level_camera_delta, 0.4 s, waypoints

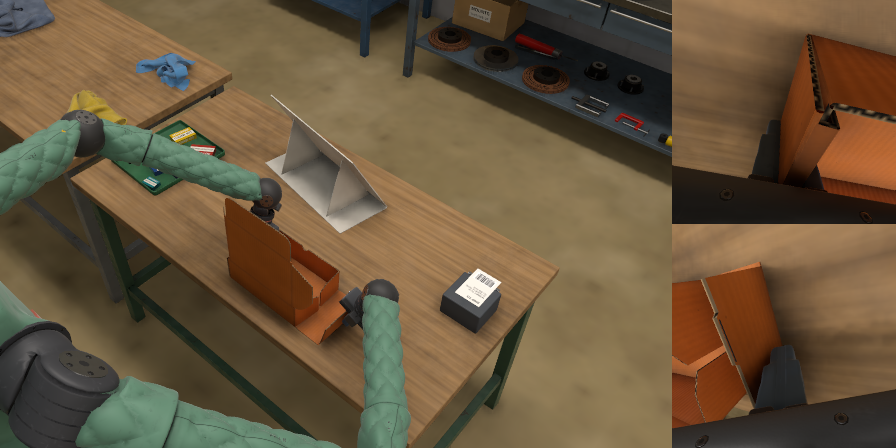R 43 1431 1048, -35 88 31, 66 47 -59, 0. L -229 1446 1298, -22 95 -24, 74 0 -67, 9. Base. Camera 2251, 1 71 70, 100 -1 0

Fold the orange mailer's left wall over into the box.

R486464513483499496500 L501505498499500500492 B500500500
